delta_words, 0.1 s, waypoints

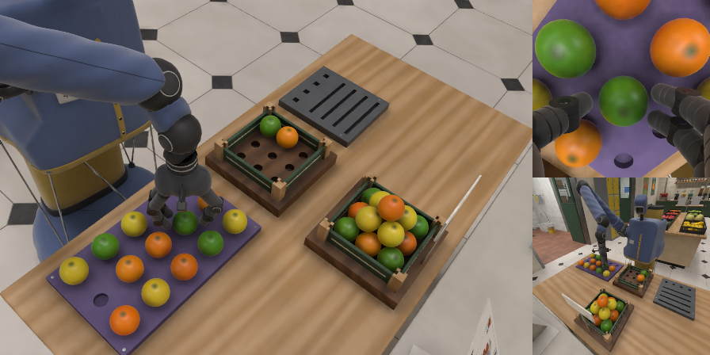R -102 899 613, 0 100 0, -100 0 -1, 58, tips 0 -41 176, 15 40 178, -15 40 178. Base. Camera 945, 6 77 63, 100 -8 0

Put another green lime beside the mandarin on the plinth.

R left 1 down 16 ccw 1 tipright 1 open 1t500500500i500500500m500500500 B500500500
